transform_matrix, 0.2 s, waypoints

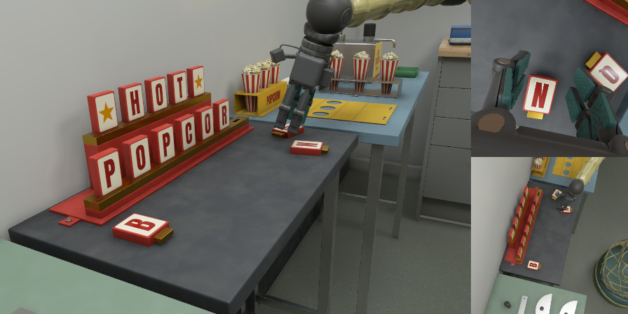R 710 18 71, 30 6 -95, 31 -95 3, 61. Camera 254 782 320, 59 -73 -35, -78 -62 -2
matrix: 0.903 0.311 0.297 0.710 0.306 -0.950 0.064 0.018 0.302 0.034 -0.953 0.071; gripper: 0.061

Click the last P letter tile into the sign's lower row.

matrix: 0.934 0.329 0.138 0.696 0.330 -0.944 0.019 0.013 0.137 0.028 -0.990 0.065
